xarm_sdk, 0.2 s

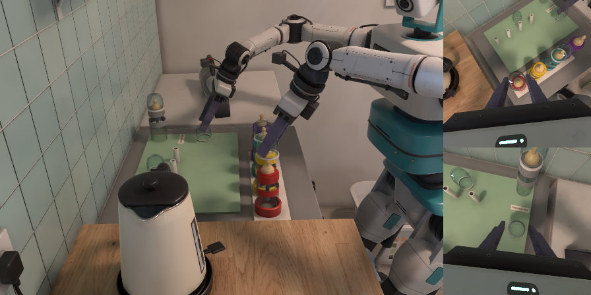R 615 -301 67, 46 -6 -89, -12 -99 0, 67. L 505 137 193, 37 -28 -88, -60 -80 0, 48. Base. Camera 738 1024 679, -12 -87 -47, -99 16 -4
right.set_servo_cartesian([614.8, -301.2, 66.5, 180.0, -27.7, -6.8])
right.set_gripper_position(445)
left.set_servo_cartesian([505.4, 136.8, 193.4, -179.9, -27.8, -36.9])
left.set_gripper_position(319)
base.move(0.0, 0.0, 0.0)

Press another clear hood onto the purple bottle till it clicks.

right.set_servo_cartesian([616.3, -301.4, 44.3, 180.1, -28.0, -6.8])
left.set_servo_cartesian([505.2, 136.6, 193.5, -180.0, -27.8, -36.9])
left.set_gripper_position(263)
